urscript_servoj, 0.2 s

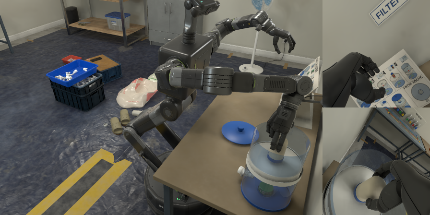R joints 119 28 -118 79 -89 108 -40, 539 -272 276, 0 0 -100, -13 -99 0, 50, tips 15 13 125, 24 78 126, 6 78 125, -10 42 56, -22 41 51. L joints 110 98 -78 130 -105 64 -144, 412 391 375, 34 -1 -94, -94 0 -34, 38, tips 15 -21 124, 21 -73 125, 4 -74 125, -12 -73 122, -28 -76 109. Torso joints 249. Base. Camera 558 -1103 940, -45 70 -56, 85 52 -3
servoj([2.0738, 0.4835, -2.0641, 1.3780, -1.5504, 1.8869, -0.7036]) # right
rq_move(122) # right
set_thumb([0.015, 0.013, 0.125]) # right
set_index([0.024, 0.078, 0.126]) # right
set_middle([0.006, 0.078, 0.125]) # right
set_ring([-0.010, 0.042, 0.056]) # right
set_little([-0.022, 0.041, 0.051]) # right
servoj([1.9141, 1.7067, -1.3542, 2.2645, -1.8370, 1.1175, -2.5112]) # left
rq_move(155) # left
set_thumb([0.015, -0.021, 0.124]) # left
set_index([0.021, -0.073, 0.125]) # left
set_middle([0.004, -0.074, 0.125]) # left
set_ring([-0.012, -0.073, 0.122]) # left
set_little([-0.028, -0.076, 0.109]) # left
set_torso([0.249])
set_base([0.000, 0.000, 0.0000])

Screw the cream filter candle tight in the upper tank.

servoj([2.1368, 0.5712, -2.0884, 1.5656, -1.6774, 1.7350, -0.9530]) # right
rq_move(109) # right
set_thumb([0.015, 0.010, 0.125]) # right
set_index([0.024, 0.081, 0.126]) # right
set_middle([0.006, 0.081, 0.125]) # right
set_ring([-0.010, 0.041, 0.057]) # right
set_little([-0.022, 0.041, 0.052]) # right
servoj([1.9166, 1.7060, -1.3510, 2.2648, -1.8345, 1.1213, -2.5114]) # left
rq_move(156) # left
set_ring([-0.012, -0.073, 0.121]) # left
set_torso([0.248])
set_base([0.000, 0.000, 0.0001])
